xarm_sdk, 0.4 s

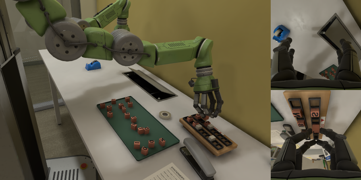R 659 -206 93, 11 -45 -89, 97 25 0, 15, tips 18 -15 146, 18 16 146, -18 8 143, -18 -7 143. L 409 422 162, 0 0 -100, 86 -50 0, 126, tips 18 74 147, 18 -74 147, -18 -74 147, -18 74 147. Base. Camera 233 -716 504, 21 85 -48, 98 -21 6
right.set_servo_cartesian([658.6, -206.3, 93.2, -179.8, 27.6, 104.4])
right.set_gripper_position(103)
right.move_thumb(18.1, -15.0, 146.3)
right.move_index(18.4, 16.3, 146.5)
right.move_middle(-18.4, 7.8, 143.0)
right.move_ring(-18.4, -6.9, 143.0)
left.set_servo_cartesian([409.3, 421.6, 161.5, -180.0, 0.1, 59.9])
left.set_gripper_position(850)
left.move_thumb(18.4, 74.0, 146.6)
left.move_index(18.4, -74.1, 146.5)
left.move_middle(-18.4, -74.1, 146.5)
left.move_ring(-18.4, 74.1, 146.5)
base.move(0.0, 0.0, 0.0)

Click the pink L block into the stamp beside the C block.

right.set_servo_cartesian([657.8, -204.8, 75.5, -179.7, 27.6, 104.4])
right.set_gripper_position(0)
right.move_thumb(18.1, 15.4, 129.3)
right.move_index(18.4, -25.8, 119.5)
right.move_middle(-18.4, -23.1, 122.7)
right.move_ring(-18.4, 23.8, 122.7)
left.set_servo_cartesian([409.3, 421.4, 161.5, -180.0, 0.0, 59.9])
